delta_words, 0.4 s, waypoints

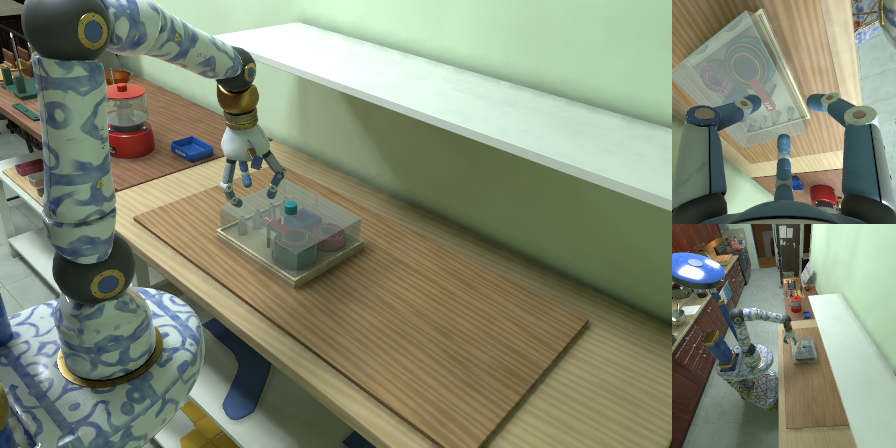R -132 539 985, 9 99 10, -99 8 15, 59, tips 0 -38 146, 33 19 147, -33 19 146. Base. Camera 1585, 3 52 85, 100 -6 0

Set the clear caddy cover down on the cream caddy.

R left 8 up 3 near 8 tipaway 0 open 1t500501500i500500500m500500500 B500500500
